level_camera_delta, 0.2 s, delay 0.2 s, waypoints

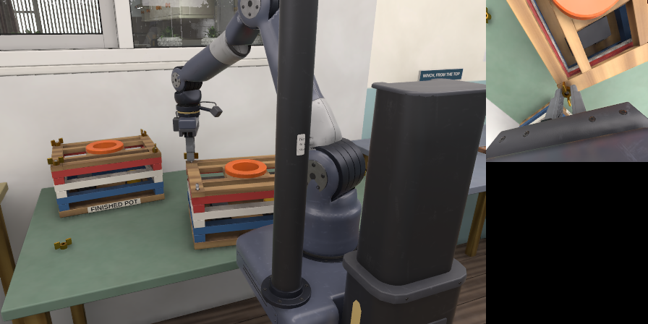R -154 360 1044, 0 100 0, 3 0 -100, 17. Base. Camera 549, 0 34 94, 100 0 0

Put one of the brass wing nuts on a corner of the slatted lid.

R500500500500537500529 B500500500
